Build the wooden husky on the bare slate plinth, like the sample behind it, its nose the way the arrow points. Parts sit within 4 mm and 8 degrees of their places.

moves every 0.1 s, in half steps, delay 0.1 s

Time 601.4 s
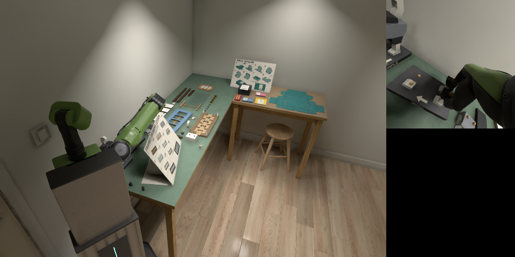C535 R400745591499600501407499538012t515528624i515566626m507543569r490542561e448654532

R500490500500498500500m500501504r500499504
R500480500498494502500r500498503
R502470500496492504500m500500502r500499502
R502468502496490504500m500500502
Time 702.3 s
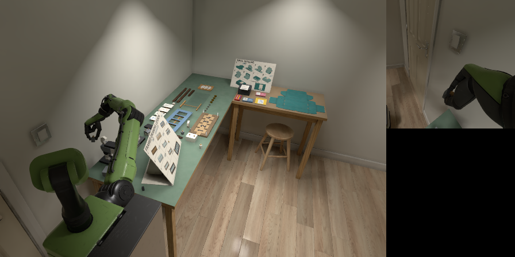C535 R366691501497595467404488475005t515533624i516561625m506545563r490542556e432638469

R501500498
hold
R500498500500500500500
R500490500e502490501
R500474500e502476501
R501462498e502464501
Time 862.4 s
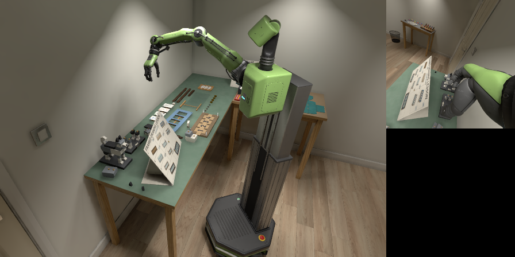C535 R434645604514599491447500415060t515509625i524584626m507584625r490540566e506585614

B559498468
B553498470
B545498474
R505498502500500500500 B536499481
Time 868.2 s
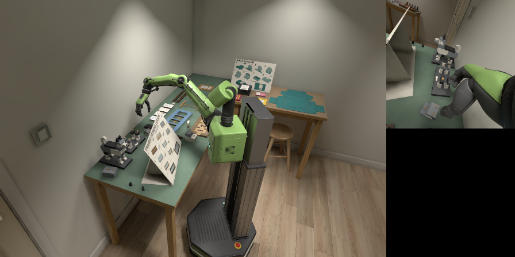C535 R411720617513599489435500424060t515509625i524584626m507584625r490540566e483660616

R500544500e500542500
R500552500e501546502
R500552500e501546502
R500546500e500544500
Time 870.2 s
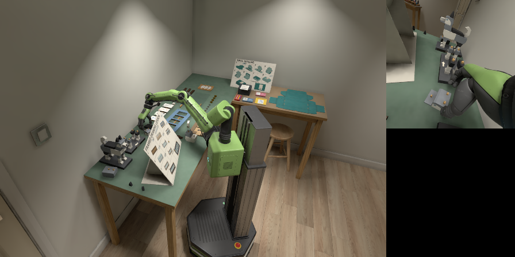C535 R412754617513598488435500424060t515509625i524584626m507584625r490540566e484691618

R504538495
R504516495
R503508498
hold
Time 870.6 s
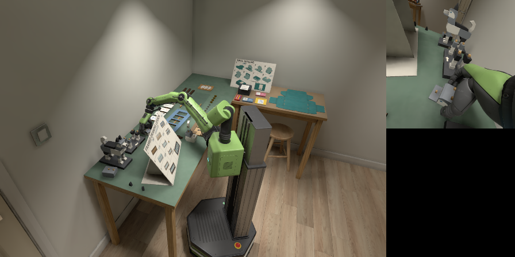C535 R413760616513598489435500424060t515509625i524584626m507584625r490540566e484691619

hold
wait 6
Rt500508500i500492500m500492500
Rt500512500i500489500m500488500
Rt500512500i500488500m500488500
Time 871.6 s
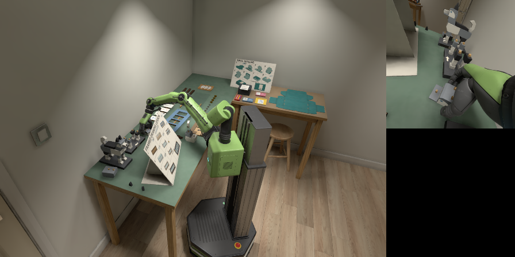C535 R413760616513598489435500424058t515510625i524583626m507583625r490540566e484691619

Rt500511500i500488500m500489500
Rt500499500i500499500m500499500
Rt501505499i499498499m499498499
Rt501512497i499497498m499497498r500500497
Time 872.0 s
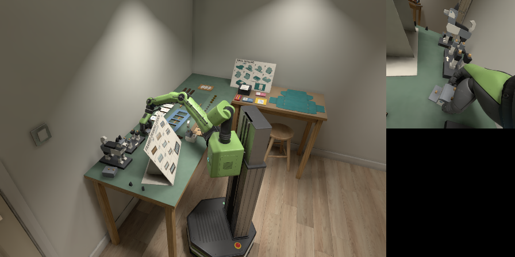C535 R413760616513598489435500424040t515517625i524572626m507573626r490540566e484691619

Rt501516497i499494499m499494498
Ri499493499m500494498r500500497
R500496500i499491499m500492498r500500497
R500490500
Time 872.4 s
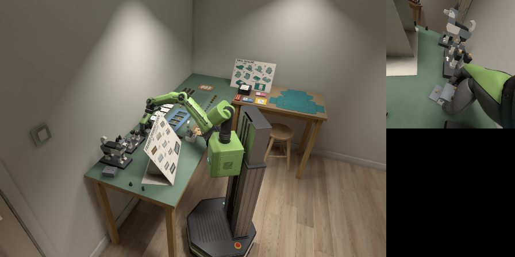C535 R413761616513598489435500424039t515519624i523574626m506573625r490540563e484691619

R500482500500498500500t501514497r500500497
R500466500499498498500t501515497r500501497
R500442500497496499500
R501444497
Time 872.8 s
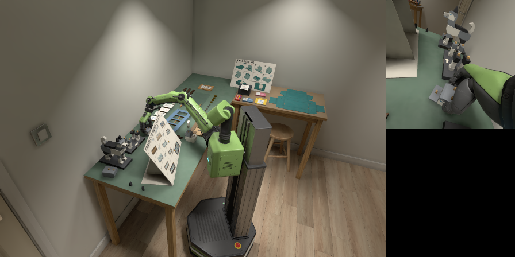C535 R413757616514598488436500423039t515519624i523573626m506573625r490540559e484690618

R502468499r500501498
hold
hold
Rt500515497r500501499
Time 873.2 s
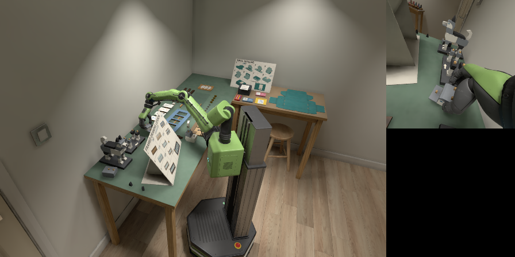C535 R413749616514598487437499422039t515519624i523573626m506573625r490542557e484688617

hold
hold
hold
hold
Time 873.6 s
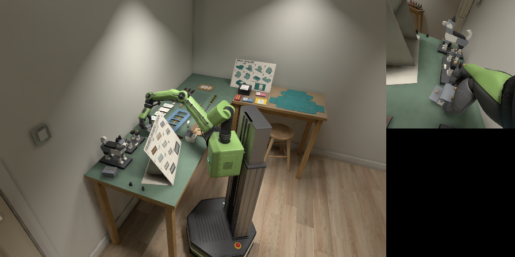C535 R413749616514598487437499422039t514519624i523573626m506573625r490543556e484688617

R502498499
R502492499e500492500
R500484500e500482500
R499474498e500474500
R501468497e500468500
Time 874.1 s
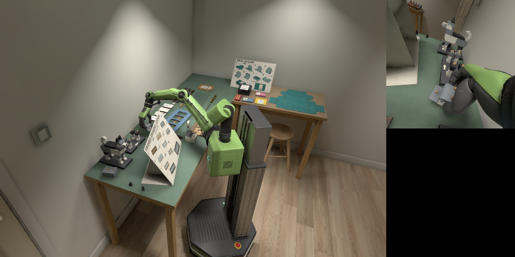C535 R413747616514598487437499422039t514519624i523573626m506573625r490543556e484686617

R502460499e500460500
R502452499e500454500
R502446499e499452498
R500442500e499452498
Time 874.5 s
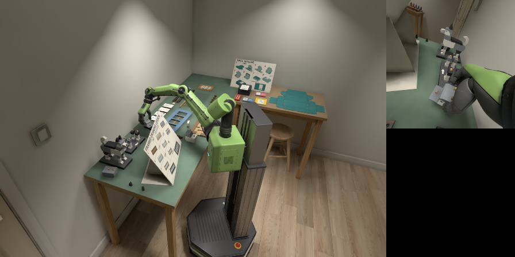C535 R413738616514598487437499422039t514519624i523573626m506573625r490543556e484678617

R500446500e499454498
R502454499e499456498
R502456499e500456500
R502456499e500456500
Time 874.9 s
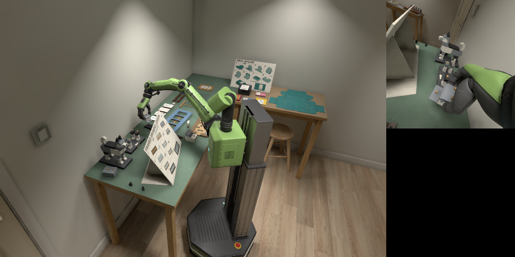C535 R413727616514598487437499422039t514519624i523573626m506573625r490543556e484668617

R502456499e500456500
R502456499e500456500
R500454500e499456498
R500456500e499456498
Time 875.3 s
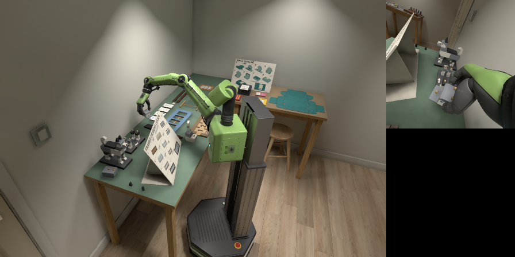C535 R413716616514598487437499422039t514519624i523573626m506573625r490543556e484656617

R501454497e500456500
R502454499t502515498e500456500
R502456499e500456500
R502452499e499454498
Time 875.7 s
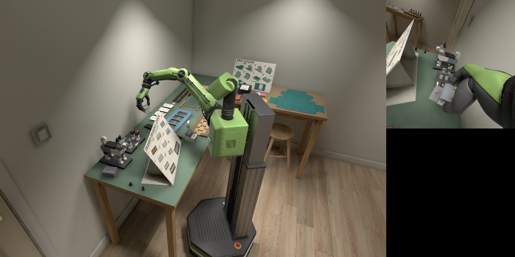C535 R413708616514598487437499422039t514518624i523573626m506573625r490543556e484649617

R502452499e499454498
R500452500e499454498
R502456499e500456500
R502454499e500456500
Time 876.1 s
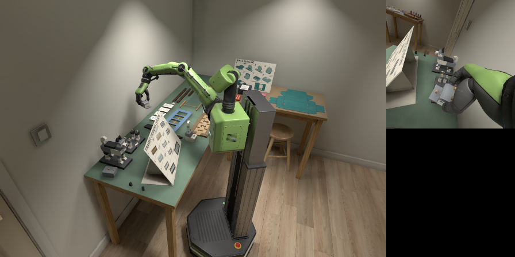C535 R413698616514598487437499422039t515518625i523573626m506573625r490543556e484639617

R502456499e500456500
R500452500e499454498
R501454497e499454498
R501454497e500456500
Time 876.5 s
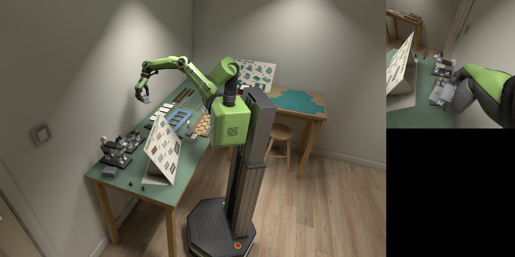C535 R413688616514598487437499422039t515518625i523573626m506573625r490543556e484629617

R502456499e500456500
R500456500e500456500
R500460500e500458500
R502466499e498460501
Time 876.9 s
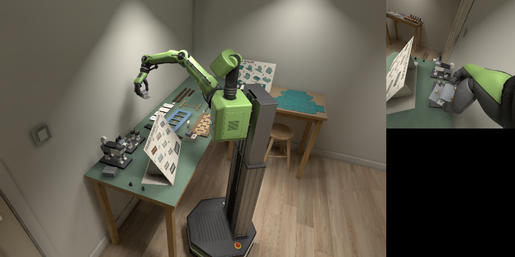C535 R413678616514598487437499422039t515518625i523573626m506573625r490543556e484617617

R502476499e500470500
R502484499500500500500e500482500
R500492500
hold
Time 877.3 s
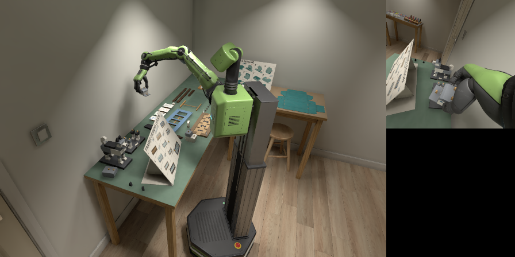C535 R413675616514598487437499422039t515518625i523573626m506573625r490543556e484613617

hold
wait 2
R502490499e500492500
R500478500e500480500
R500462500e499466498
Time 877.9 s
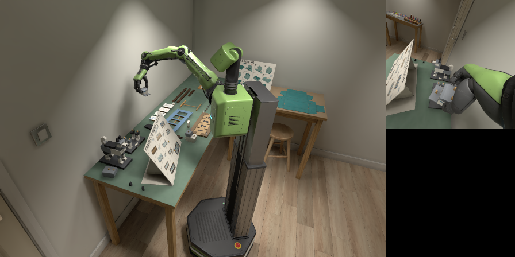C535 R413674616514598487437499422039t515518625i523573626m506573625r490543556e484613617

R501450497e499458498
R501446497e499454498
R502450499e499456498
R500458500e500458500
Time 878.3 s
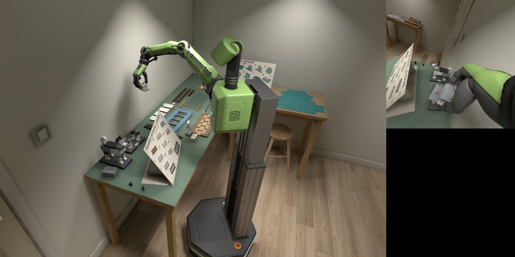C535 R413664616514598487437499422039t515518625i523573626m506573625r490543556e484604617

R500460500e500458500
R502458499e500458500
R502456499e500458500
R502458499e500458500
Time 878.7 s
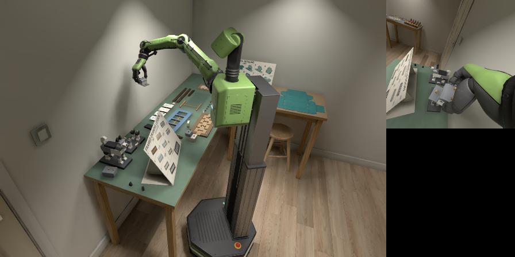C535 R413655616514598487437499422039t515518625i523573626m506573625r490543556e484595617

R502464499e500458500
R502476499e498468501
hold
Rt500515497i500492498
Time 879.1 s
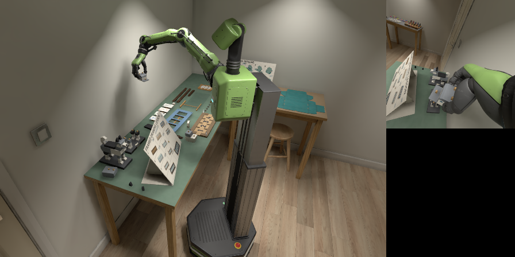C535 R413648616514598487437499422039t515518625i523573626m506573625r490543556e484587617

hold
hold
R499496498
B499500500
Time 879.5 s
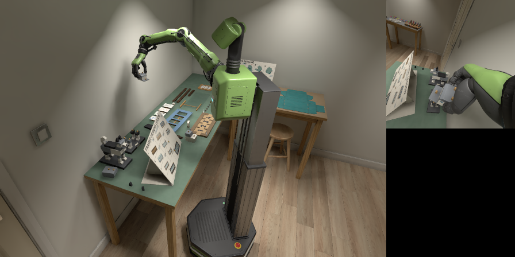C535 R413648616514598487437499422039t514518624i524572625m506573625r490543556e484587617

B492500501
B480500502
B468500504
B457500505
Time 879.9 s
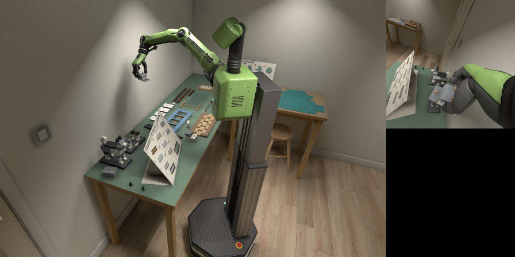C535 R415648616515598487437499422039t514518624i524572625m506573625r490543556e487586618

Rt503515497i499493499 B448500506
B440500506
B435500507
B434499508
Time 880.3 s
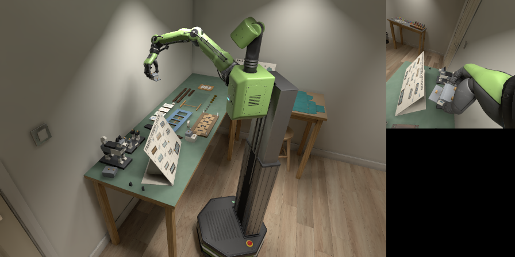C535 R436648618514598488439499421039t515518624i524573626m506573625r490543556e507586620

B434499508
B437500506
B442500504
B450500506
